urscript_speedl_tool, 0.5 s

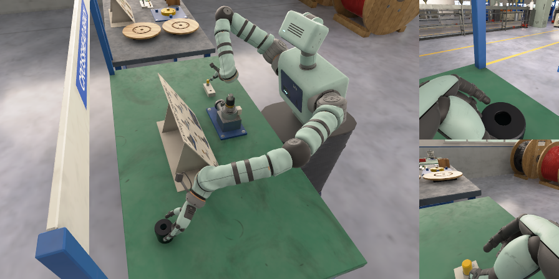R 25 764 1217, -63 71 32, 46 0 89, 16, tips 12 19 104, 13 60 106, 5 36 62. L -125 787 382, -71 71 -2, -4 0 100, 43, tips 13 -1 105, 13 -77 106, 6 -37 62. Base. Camera 849, 1 71 70, 100 -1 0

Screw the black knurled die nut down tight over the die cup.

speedl(in_tool([0.000, 0.000, 0.000, 0.00, 0.00, 0.00]), a=5) # right
rq_move(203) # right
set_thumb([0.000, 0.000, 0.000]) # right
set_index([0.000, 0.000, 0.000]) # right
set_middle([0.000, 0.000, 0.000]) # right
speedl(in_tool([0.000, 0.001, 0.018, 0.00, 0.00, 0.00]), a=5) # left
rq_move(144) # left
set_thumb([0.000, -0.008, 0.000]) # left
set_index([0.000, 0.010, 0.000]) # left
set_middle([0.000, 0.000, 0.000]) # left
set_base([0.000, 0.000, 0.000])
